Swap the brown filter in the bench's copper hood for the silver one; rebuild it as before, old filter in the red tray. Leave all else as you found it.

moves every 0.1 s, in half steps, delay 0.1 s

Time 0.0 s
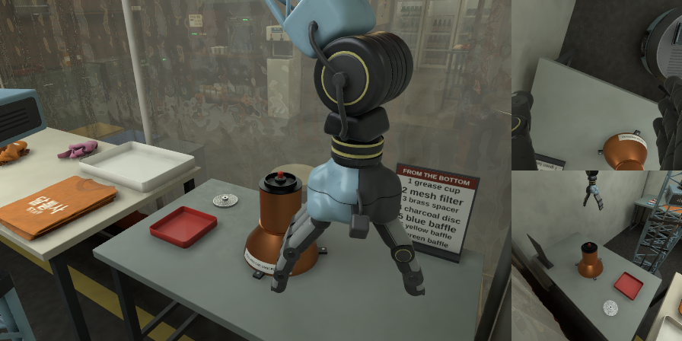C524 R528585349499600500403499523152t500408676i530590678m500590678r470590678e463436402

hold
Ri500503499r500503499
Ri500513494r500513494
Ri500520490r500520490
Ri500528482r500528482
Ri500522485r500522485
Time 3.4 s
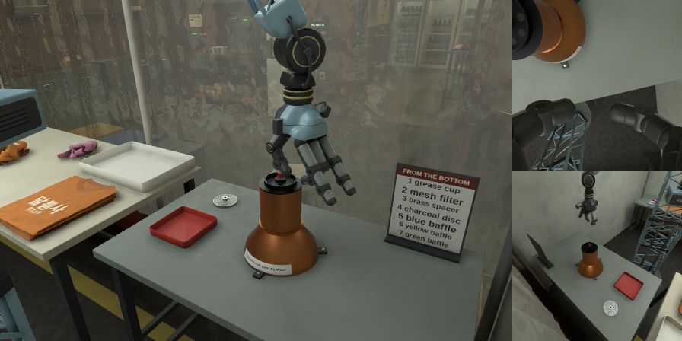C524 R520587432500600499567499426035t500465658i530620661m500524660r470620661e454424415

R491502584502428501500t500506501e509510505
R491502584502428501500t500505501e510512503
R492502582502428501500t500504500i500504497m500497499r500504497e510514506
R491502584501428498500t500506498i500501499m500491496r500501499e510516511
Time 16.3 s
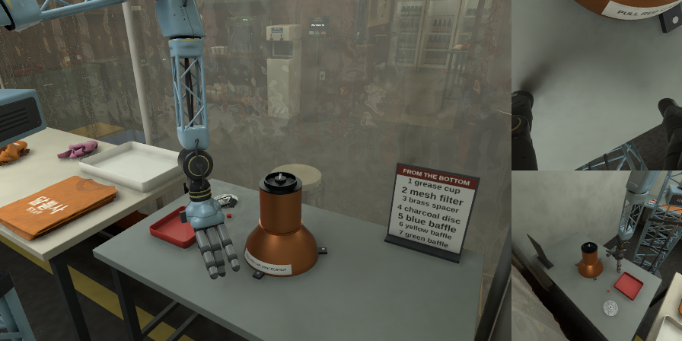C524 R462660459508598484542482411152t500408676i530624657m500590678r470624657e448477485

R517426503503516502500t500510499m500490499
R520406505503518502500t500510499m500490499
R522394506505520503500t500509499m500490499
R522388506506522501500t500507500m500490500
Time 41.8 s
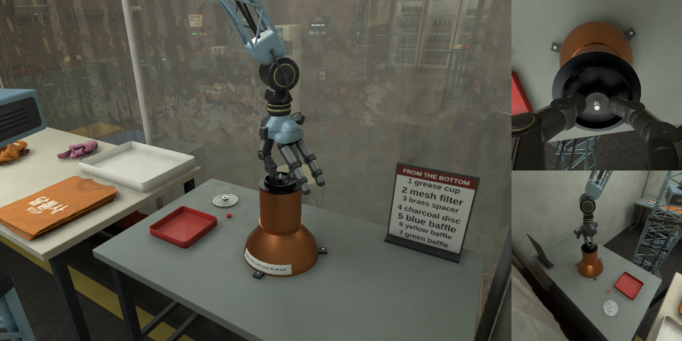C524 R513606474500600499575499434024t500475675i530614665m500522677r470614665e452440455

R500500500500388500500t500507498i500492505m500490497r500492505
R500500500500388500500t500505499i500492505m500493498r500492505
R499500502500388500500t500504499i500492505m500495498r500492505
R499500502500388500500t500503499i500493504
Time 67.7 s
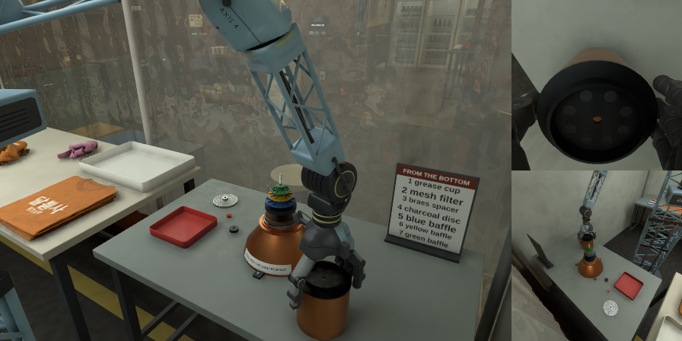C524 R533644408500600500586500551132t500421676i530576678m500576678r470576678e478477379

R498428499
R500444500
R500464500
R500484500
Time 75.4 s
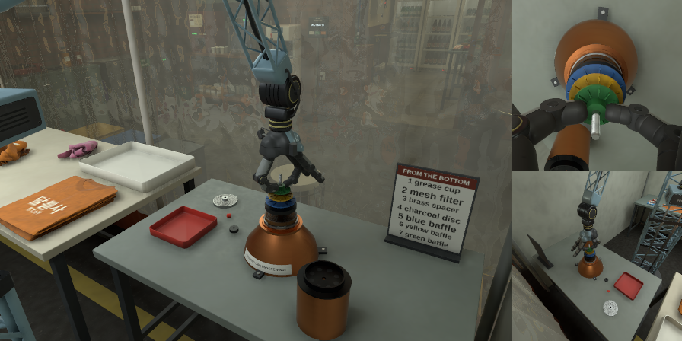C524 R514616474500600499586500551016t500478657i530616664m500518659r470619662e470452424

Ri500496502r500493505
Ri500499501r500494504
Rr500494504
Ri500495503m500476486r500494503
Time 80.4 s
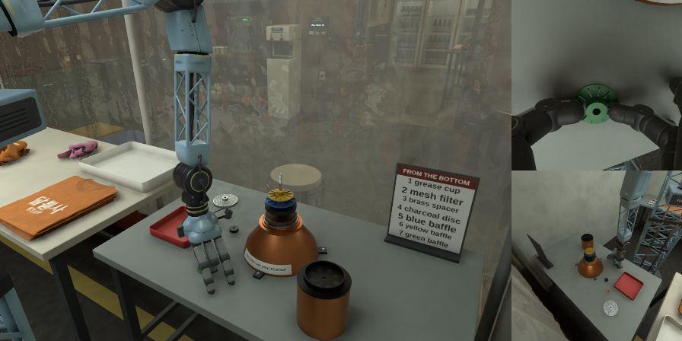C524 R458669457505600492550490414025t500474657i530595676m500523660r470597676e456485478

hold
R498488499r500498501
R500470500i500498501
R504442500502492501500i500503499m500501500r500502499
R512416503502482501500i500516491r500516491
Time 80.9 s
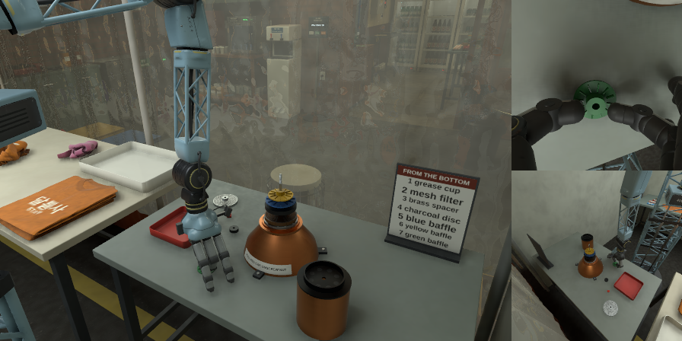C524 R459663458505600492552491415025t500474657i530595677m500522660r470596676e455480477

R518396504502468501500i500521487r500519489
R526388507501458503500i500520487r500518488
R528386508502452504500i500516489r500515489
R530386509502450504500i500511492r500511491
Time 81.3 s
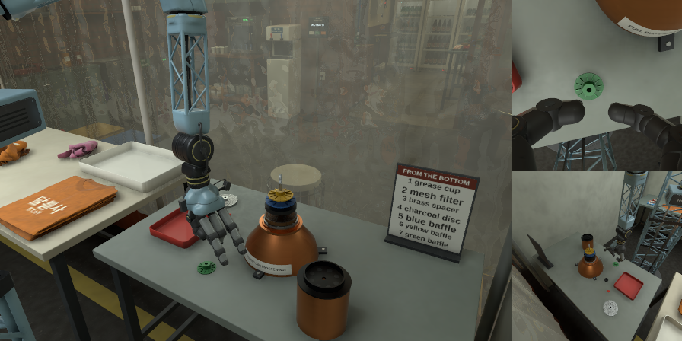C524 R462645459506600494569492428025t500474657i530615664m500523660r470614665e453463473

R530384509501450503500i500506495r500508494
R530384509501450503500i500503497
R529384510501450503500
R531386507501452503500i500504497
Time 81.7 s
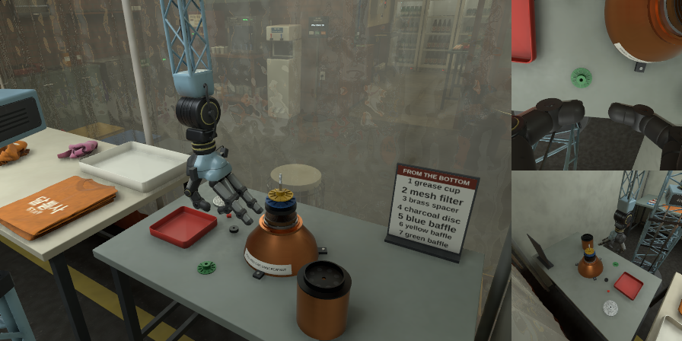C524 R469619461506600498592494461025t500474657i530621660m500523660r470625657e447435457

R537390508500450504500e489414388
R544400513500450504500i500503497
R564422518500448504500
R583448525501448505500
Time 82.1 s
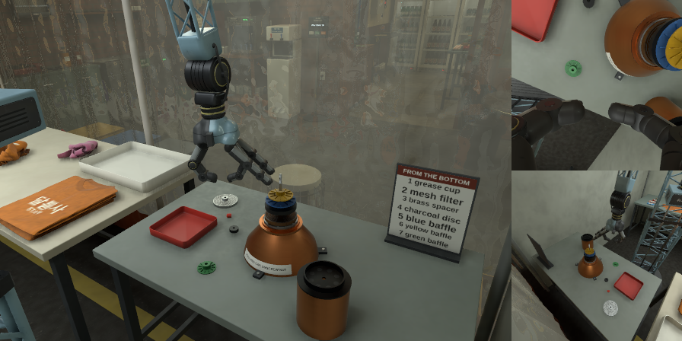C524 R476600462504600499599495490025t500474657i530625657m500523660r470624657e445423441

R602476532501450505500
R611496533500452504500
R612510535501452503500
R607518535501452503500e565576458
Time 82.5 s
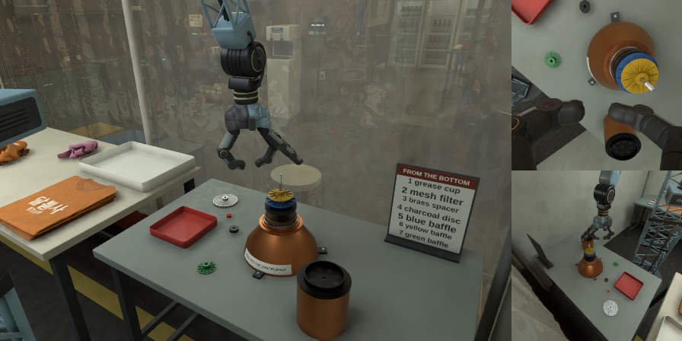C524 R496596468501600500597499525025t500474657i530625657m500523660r470624657e454426424

R591528527502460501500e558576470
R570538519500470500500e547570489
R538560514501482498500e535564507
R514578508e530562520
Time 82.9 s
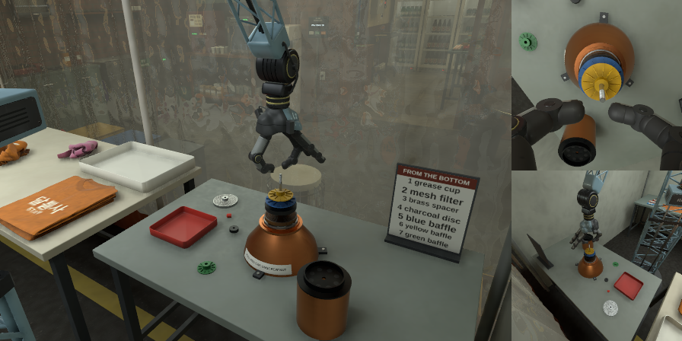C524 R513602474499600500587501550025t500474657i530625657m500523660r470624657e465441418

R499584502e525556525
R497572501e519546523
R500552500e513534517
R497534501m500499500e507522511
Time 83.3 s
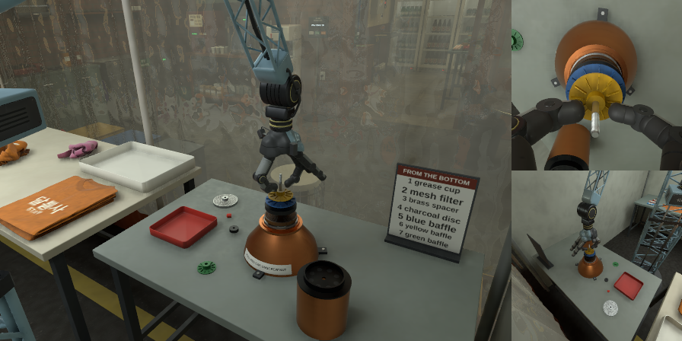C524 R514617474499600500586500551025t500474657i530625657m500523660r470624657e471453421

R498516499t500504500m500496500
Rt500505500m500495500
hold
Rt500499500m500500501
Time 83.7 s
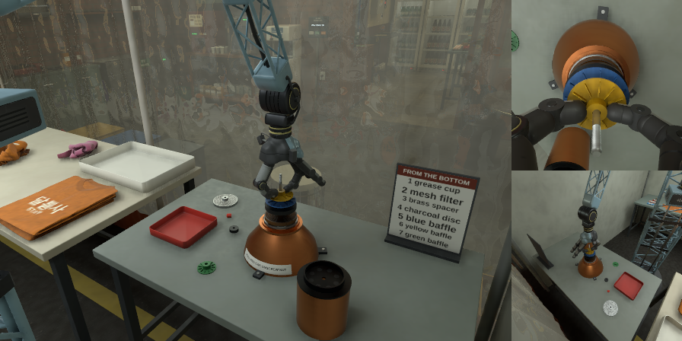C524 R514620474500600500586500551019t500478657i530625657m500520660r470624657e472456423

Rt500503498i500497502m500493496r500499501
Rt500508495i500493506m500483491r500495504
Rt500514492i500493506m500476485r500492507
Ri500492506m500478487r500492507
Rt500515493i500492506m500477487r500492506
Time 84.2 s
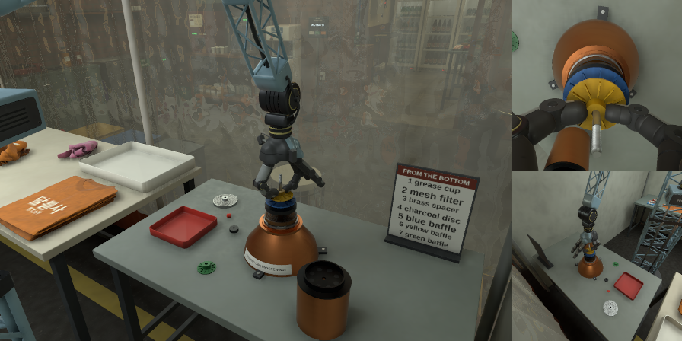C524 R514620474500600500586500551016t500478656i530620661m500518659r470620661e472456423

Ri500492506r500492506
Ri500492505r500492505
Ri500492505r500492505
Ri500492505
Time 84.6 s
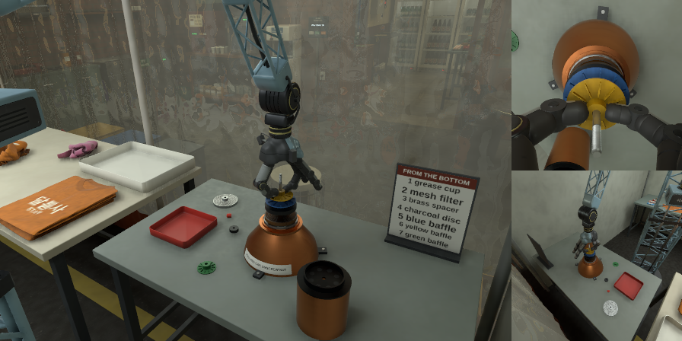C524 R514620474500600500586500551015t500479656i530610668m500518659r470611668e472456423

R500496500i500492505r500493504
R500492500i500492504r500494503
R500486500
R499484502i500495502r500496502
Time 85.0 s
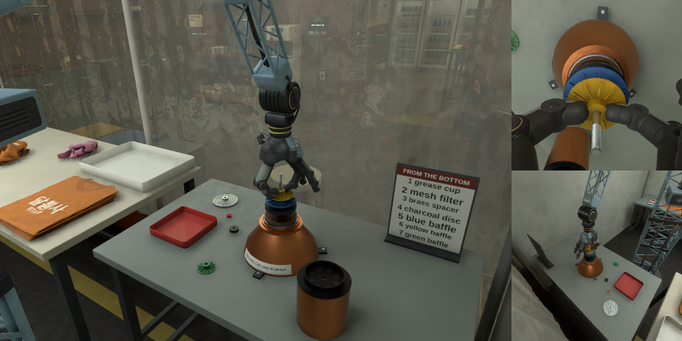C524 R514620474500600500586500551015t500479656i530601674m500518659r470602673e472455423

R499482502i500496502r500496502
R500482500
R500474500
R500456500r500497501
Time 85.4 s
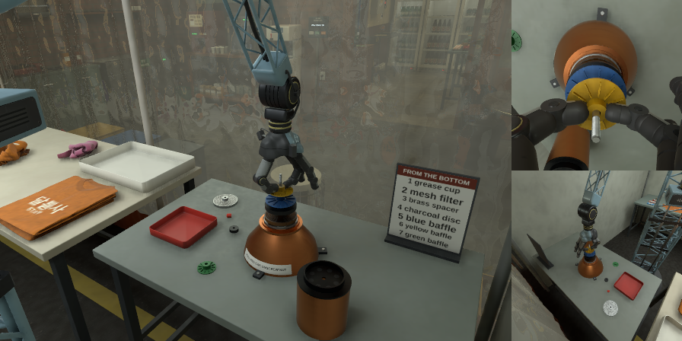C524 R514616474500600500586500551015t500479656i530595676m500518659r470598675e471453422

R500434500
R500414500e475444475
R496408495499502502500e471440471
R488422486499506502500e470442472
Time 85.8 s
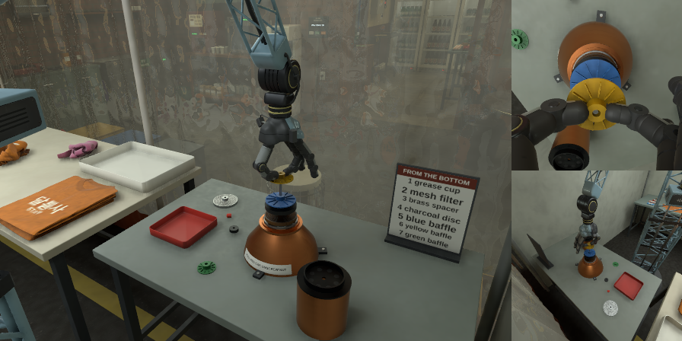C524 R514605474500600500586499551015t500479656i530594677m500518659r470595676e467444419

R473446472500512500500e469444479
R451472449500522500500e465444481
R435494430501532498500e463446487
R424516421501538498500e467456496
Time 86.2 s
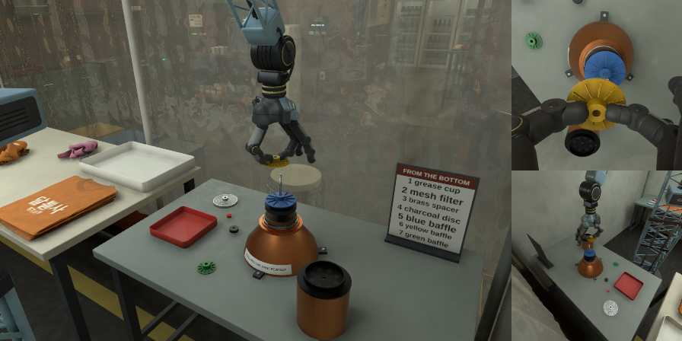C524 R509593469501600500590499543015t500479656i530594677m500518659r470595676e460433415

R426536425501540498500e477472514
R438564436501542498500e494500536
R451588449499542497500e511528558
R461604460498540499500e522552575
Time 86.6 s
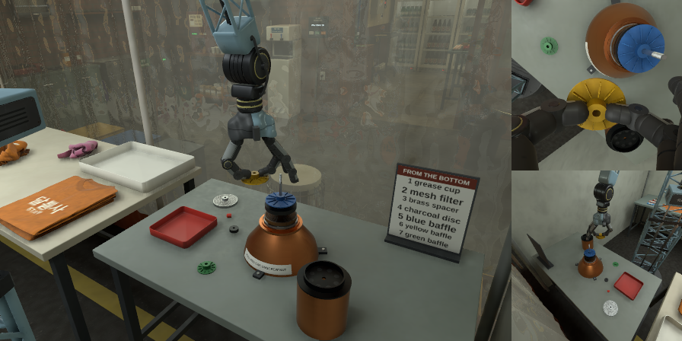C524 R495599454503600501598497517015t500479656i530594677m500518659r470595676e456427417

R469608467498538499500e528566585
R470608468499538497500e526572588
R469608470498536496500
R469610470498536496500
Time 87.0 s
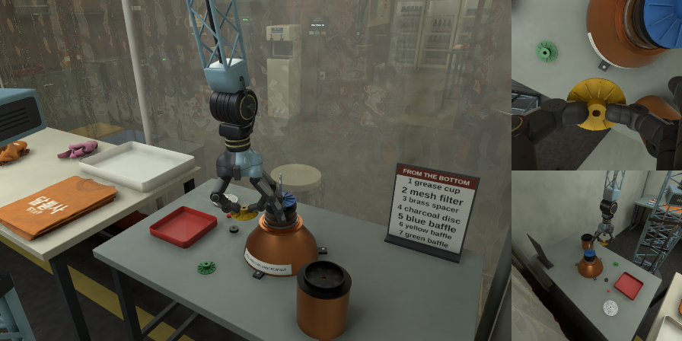C524 R488620447504600500599496489015t500479656i530594677m500518659r470595676e461439432

R471610471498536496500
R470610468500538496500
R469608470499538497500
R469606470498536496500e516610554
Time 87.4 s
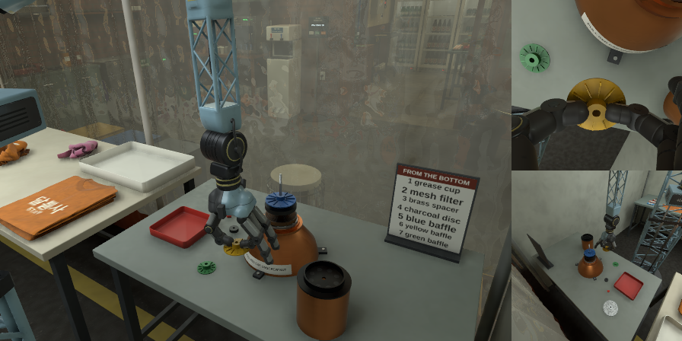C524 R482643440505600498593494464015t500479656i530594677m500518659r470595676e466458445

R475600475498532496500
R481586481499522497500
R492566490499512497500
R496542495
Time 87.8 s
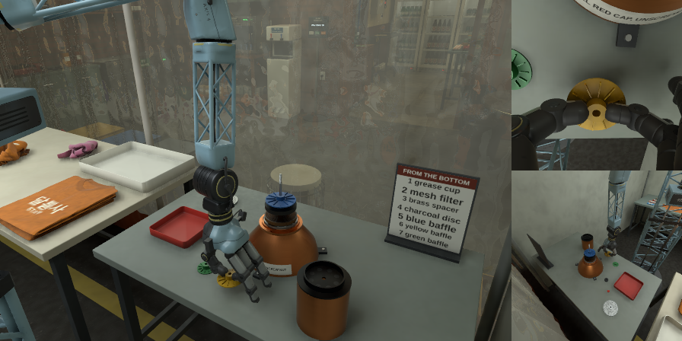C524 R477663435506600495583492445015t500479656i530594677m500518659r470595676e470479452

R499524502t500508496m500485492
Rt500501499m500497499
R498502499t500499500m500500501
Rm500501500
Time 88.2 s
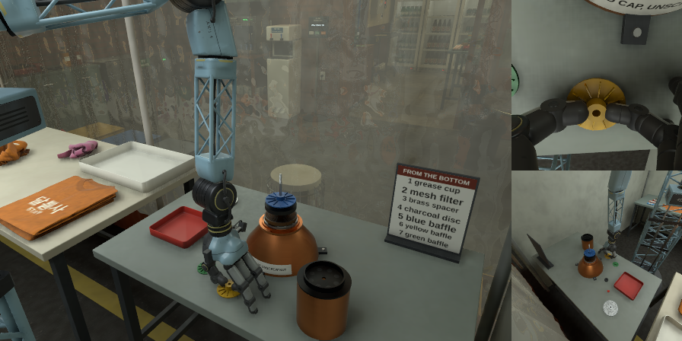C524 R477669435507600495582491443016t500479657i530595676m500518659r470595676e470485455

Rt500499500
Rm500500499
Rt500497500m500502499
Rt500497500
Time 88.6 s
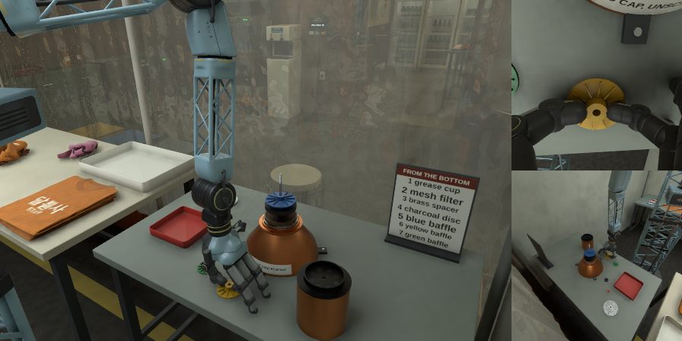C524 R477669435508600495582491444020t500477657i530595676m500520660r470595676e470485455

Rt500497500m500502499
Rt500499500m500501500
hold
Rt500501500i500499501r500499501
hold
Ri500498501
hold
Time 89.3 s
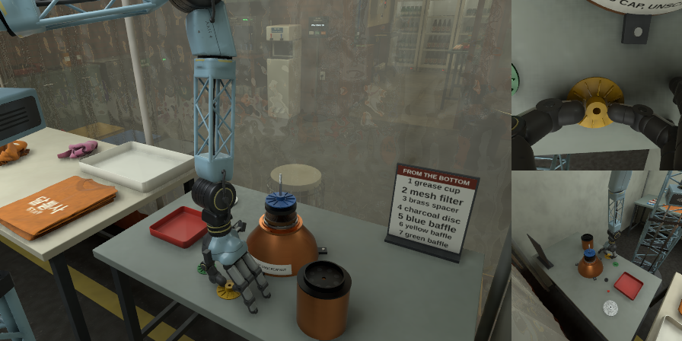C524 R477669435508600495582491444024t500475657i530595677m500522659r470595676e470485455

Ri500499500r500499500
R500492500i500498500
R500478500r500499500
R504450505502496501500i500503498r500503498
R508422510502488501500t500499501i500515492r500516491
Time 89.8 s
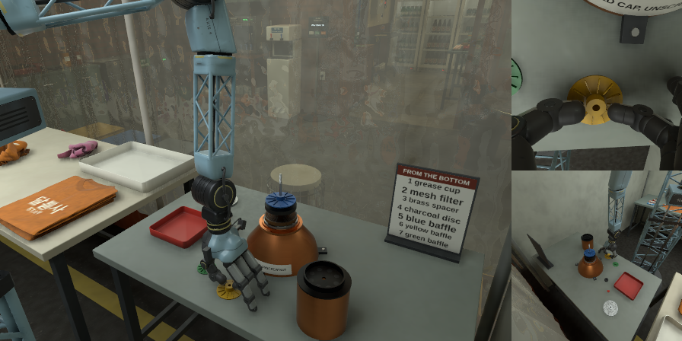C524 R477666435507600495582491444024t500475657i530593677m500522659r470594677e470483455

R519402519502478501500i500522488m500501501r500517491
R525394525501470503500i500521488r500516490
R529390529500464504500i500514491r500514490
R529388529501464503500i500511492r500513491
